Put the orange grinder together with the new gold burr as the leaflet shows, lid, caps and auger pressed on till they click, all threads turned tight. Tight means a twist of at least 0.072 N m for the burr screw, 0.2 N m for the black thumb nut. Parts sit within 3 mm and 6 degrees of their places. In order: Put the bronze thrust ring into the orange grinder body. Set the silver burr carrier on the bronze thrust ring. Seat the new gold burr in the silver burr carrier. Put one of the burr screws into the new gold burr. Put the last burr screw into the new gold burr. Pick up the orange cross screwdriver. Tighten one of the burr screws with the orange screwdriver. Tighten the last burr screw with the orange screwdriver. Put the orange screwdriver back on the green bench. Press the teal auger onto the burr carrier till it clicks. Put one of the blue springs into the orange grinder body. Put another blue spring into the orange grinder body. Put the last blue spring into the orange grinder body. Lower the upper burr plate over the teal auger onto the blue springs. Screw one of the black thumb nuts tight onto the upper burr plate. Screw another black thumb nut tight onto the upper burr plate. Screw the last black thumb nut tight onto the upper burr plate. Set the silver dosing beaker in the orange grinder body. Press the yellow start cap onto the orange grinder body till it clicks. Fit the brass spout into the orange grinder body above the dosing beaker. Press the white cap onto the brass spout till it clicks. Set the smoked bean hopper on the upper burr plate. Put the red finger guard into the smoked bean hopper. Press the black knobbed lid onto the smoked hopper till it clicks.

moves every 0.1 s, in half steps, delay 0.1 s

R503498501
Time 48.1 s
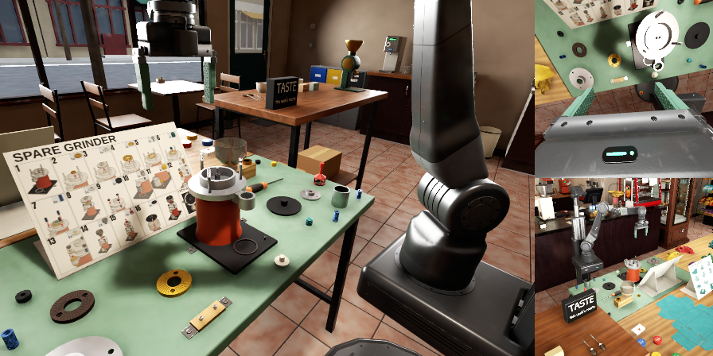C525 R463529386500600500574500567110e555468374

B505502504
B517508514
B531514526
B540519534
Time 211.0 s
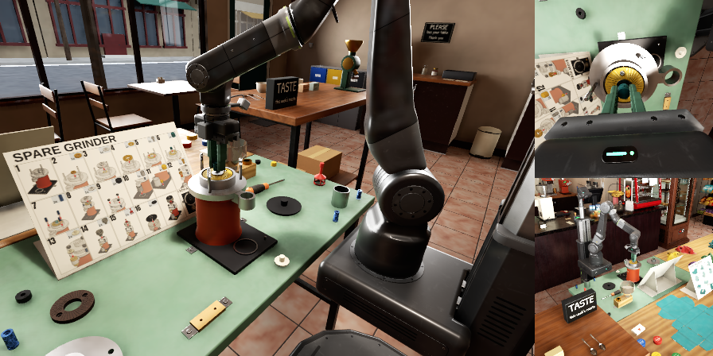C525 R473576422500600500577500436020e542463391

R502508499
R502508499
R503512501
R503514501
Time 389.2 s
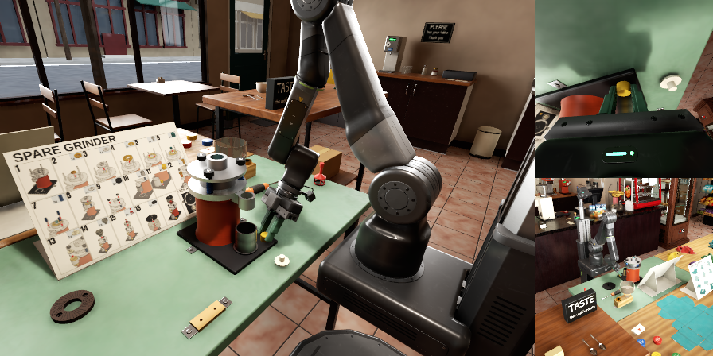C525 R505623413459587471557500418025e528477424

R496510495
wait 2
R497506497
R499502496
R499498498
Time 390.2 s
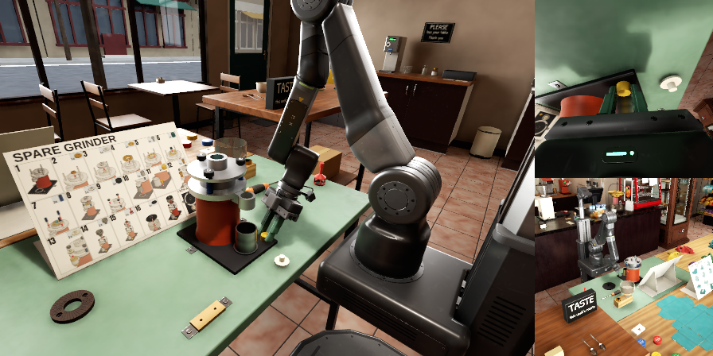C525 R505623413460587472557500418025e528477424

hold
hold
hold
hold
hold
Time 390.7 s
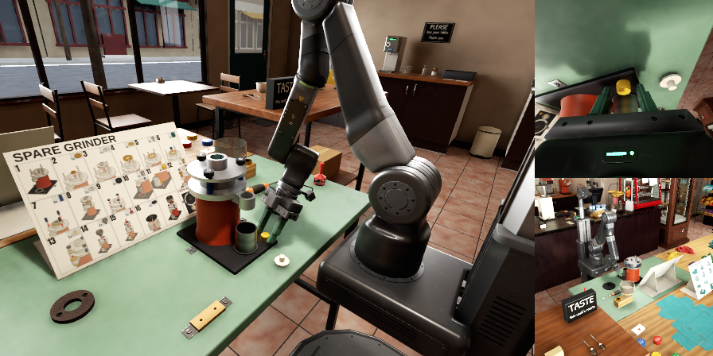C525 R505622413459587471557499418046e529477423

R502496499
R508484505
R516470509
R524464506502500499500
R530464501
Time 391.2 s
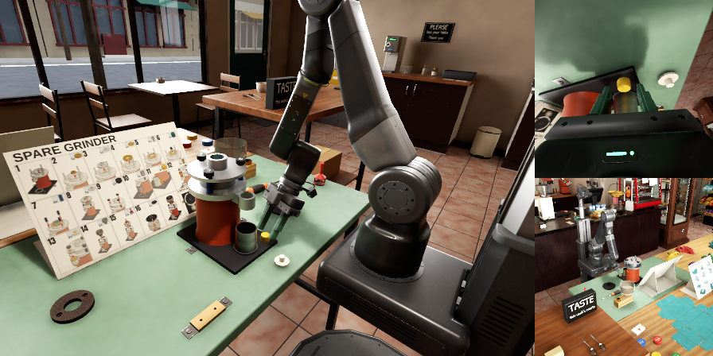C525 R507619415459587471557499418046e533474421

R552464497503498497500
R573462500504496494500
R566458535505494492500
R548456576507494491500
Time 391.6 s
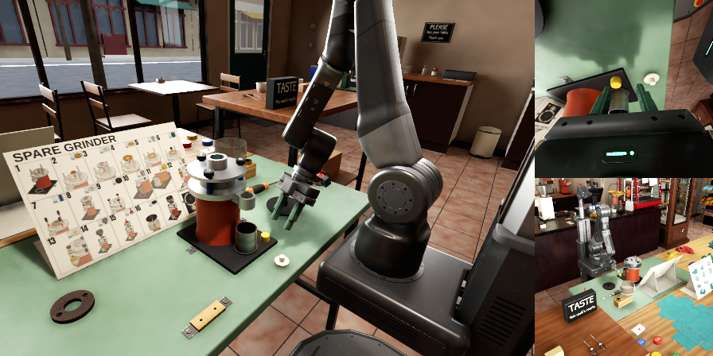C525 R518611415462588472559500419046e546466414

R523462602508494488500
R504468614508494488500
R489476618510492488500
R482480618510492488500
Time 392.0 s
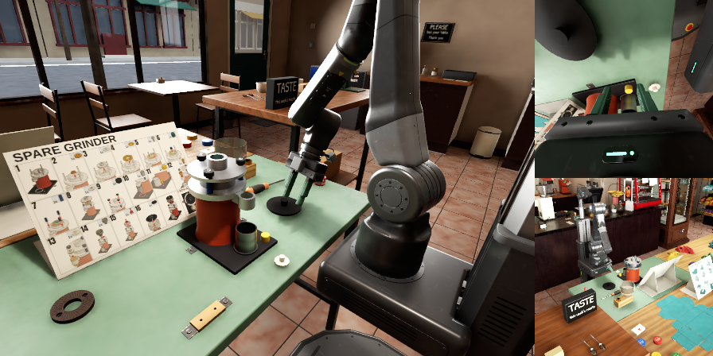C525 R524602435469592475562500422046e555463411

R476484618510492488500
R471486618512492487500
R466490615513492489500
R463492612511492489500
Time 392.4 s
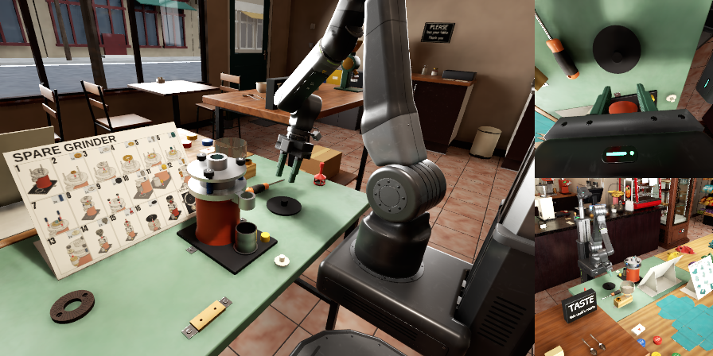C525 R519598461480596481567499426046e551467420

R461494613511492489500
R457496612513492489500
R453498609513494489500
R450500606512494491500
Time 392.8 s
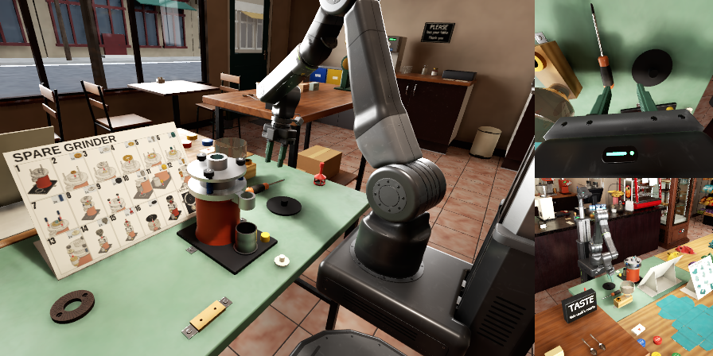C525 R511597486489599488571499430046e543474431

R445504604512494491500
R442508601512494491500
R439514593511494494500
R439518583509494495500
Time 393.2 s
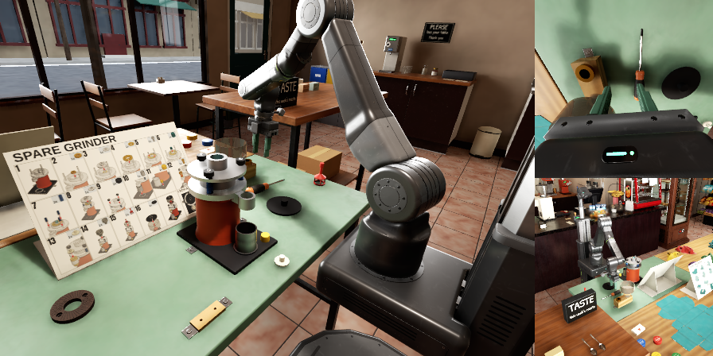C525 R499598509497600495574499433046e533486443

R448518560
R461514538504498499500
R481506518
hold
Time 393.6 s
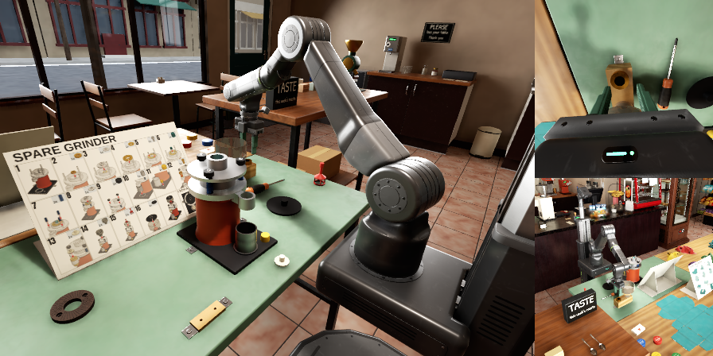C525 R488601524500600499576499435046e524499451

R499498498
hold
hold
hold
hold
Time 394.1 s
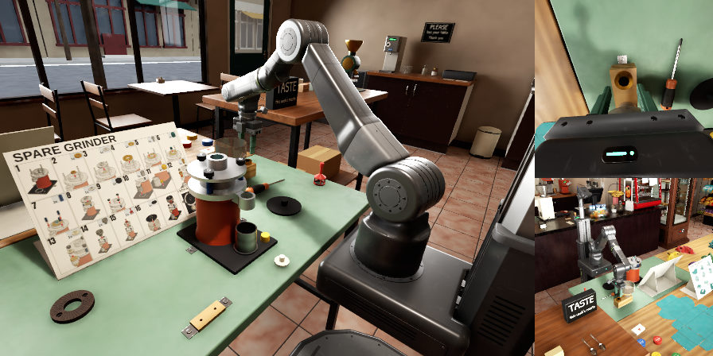C525 R487602524500600500576500435046e524499451

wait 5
R500524496502498499516
R500550496
R499556498
R499544498
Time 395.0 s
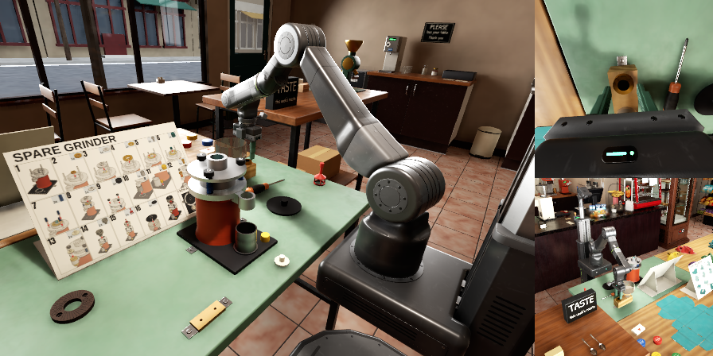C525 R487609524501600500577500436046e522502452

R501524497
hold
hold
hold
hold
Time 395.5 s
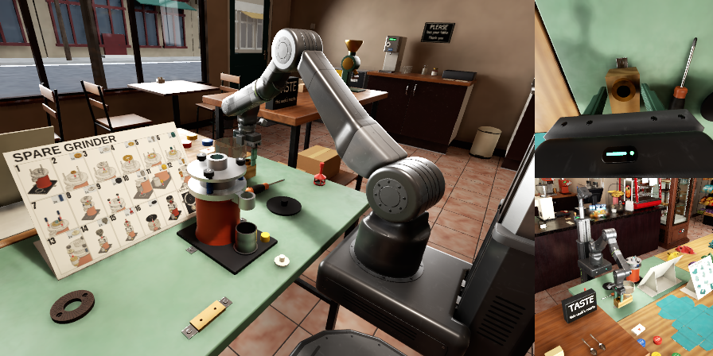C525 R487614524501600500577500436062e521504454

hold
R501498497500500500460
R501498497500500500460
R499498498500500500460
hold
R502498499500500500460
R502498499500500500460
R501498497501500502490
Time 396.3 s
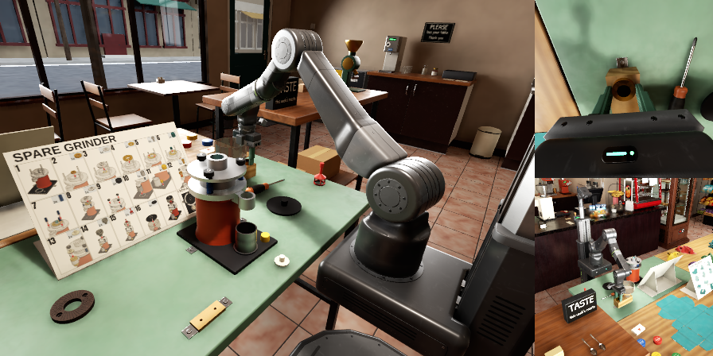C525 R487614524501600500577500436041e521505454

R501498497501500502490
R501490497500500500490
R500476500
R499462498
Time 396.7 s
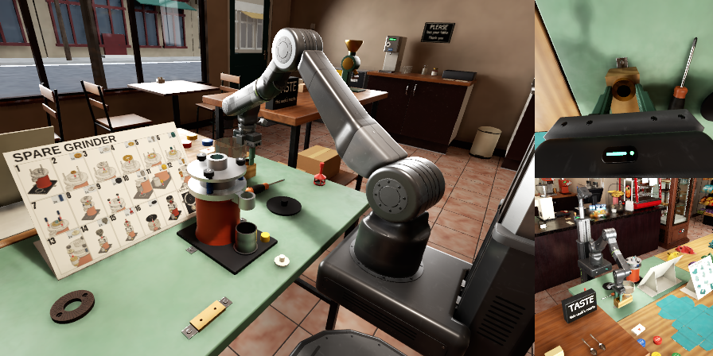C525 R487613524500600500577500436041e521504454

R501454497
R501448497
R502446499
R500434500
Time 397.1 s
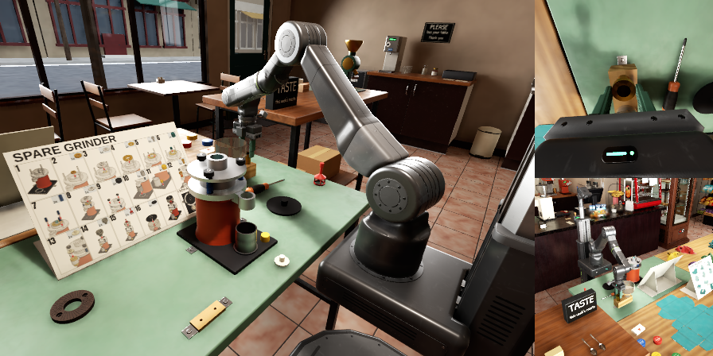C525 R487604524500600500577500436041e523500452

R499416498
R499396498
R501386497
R502386489500498500500
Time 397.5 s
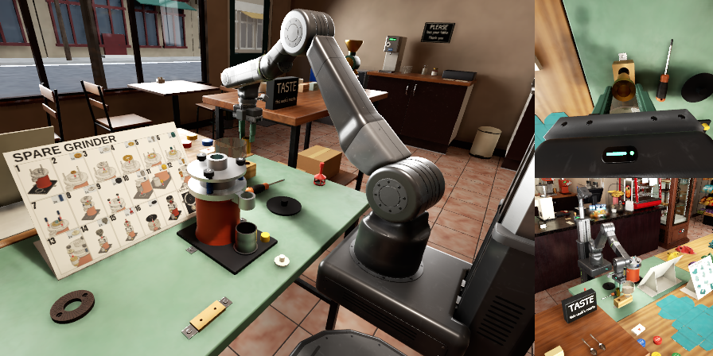C525 R487586524500600500577500436041e527493447

R502392471500494500500
R502410444500488500500
R504436413500480500500
R506456391500476500500
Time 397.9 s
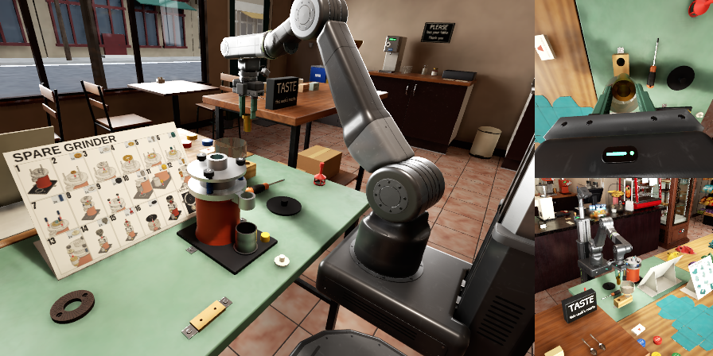C525 R487564518500600500580500440041e531484439

R508464384500474500500
R508470384499472498500
R506474385499470498500
R506476385498468501500
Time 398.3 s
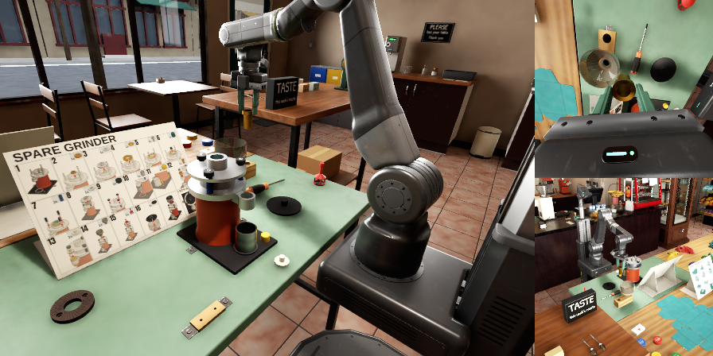C525 R488556494500600501590500457041e540471420

R508478384498468501500
R507482382500468500500
R507484382500466500500
R507486382497466499500
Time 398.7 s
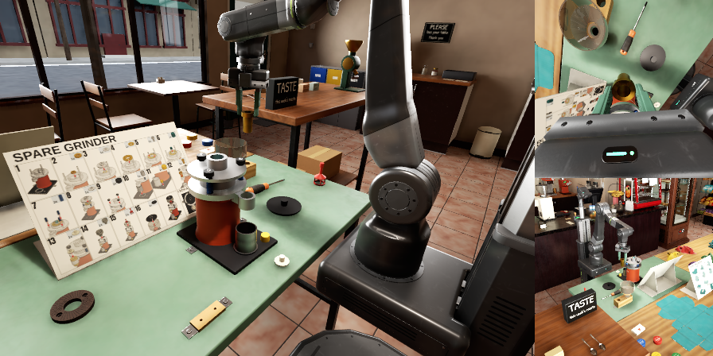C525 R490552468500600501598500480041e550463404

R507488382497468499500
R507490382500468500500
R507492382500470500500
R507496382498472501500
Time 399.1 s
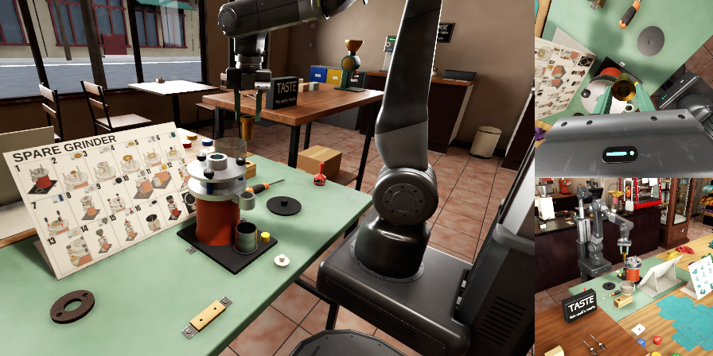C525 R491549442500600501600500506041e562459391

R507500382498472501500
R508510384498474501500
R507524386498476501500
R504548413498484501500
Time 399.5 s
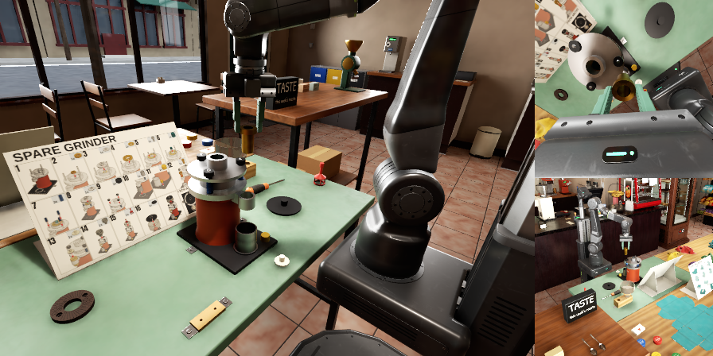C525 R493550416500600501596500526041e573458385

R501576457497492499500
R498582490
R498566501500500500500
R500538500
